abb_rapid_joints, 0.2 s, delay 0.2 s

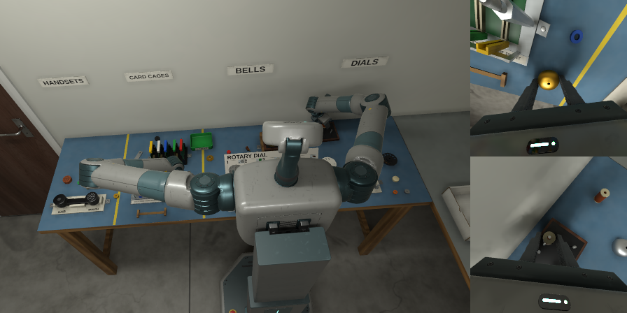R joints 83 32 -121 75 -119 67 -60, 732 -390 41, 25 -44 -87, -87 -50 0, 40. L joints 75 72 -120 126 -112 58 -91, 320 375 16, -17 -9 -98, 50 -87 -1, 57. Torso joints 907. Base. Camera -429 167 1421, 58 -2 -81, -7 -100 -2
T_ROB_R: MoveAbsJ [82.8,32.4,-120.7,75.2,-119.1,66.7,-60.3], vmax, fine, tool0;
T_ROB_R: g_MoveTo 40.1;
T_ROB_L: MoveAbsJ [74.5,72.0,-120.4,126.1,-111.9,58.4,-91.3], vmax, fine, tool0;
T_ROB_L: g_MoveTo 56.9;
Set_torso [906.8];
Set_base [0.0,0.0,0.0];

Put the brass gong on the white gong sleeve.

T_ROB_R: MoveAbsJ [84.4,33.3,-120.5,77.1,-118.6,68.0,-60.5], vmax, fine, tool0;
T_ROB_L: MoveAbsJ [75.8,72.9,-119.6,127.4,-110.4,59.8,-90.3], vmax, fine, tool0;
T_ROB_L: g_MoveTo 46.7;
Set_base [0.0,-0.1,0.0];
